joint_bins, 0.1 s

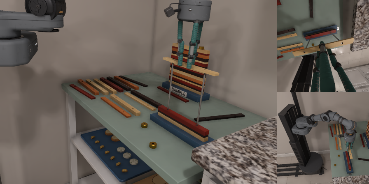R joints 1 20 53 45 -30 98 -102, 670 -178 266, 0 0 -100, 78 -63 0, 32. Torso joints 840. Base. Camera 312 -924 442, 24 91 -34, 97 -23 5

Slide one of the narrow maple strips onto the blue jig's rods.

127 129 129 129 129 125 129 49 128 128 128 128
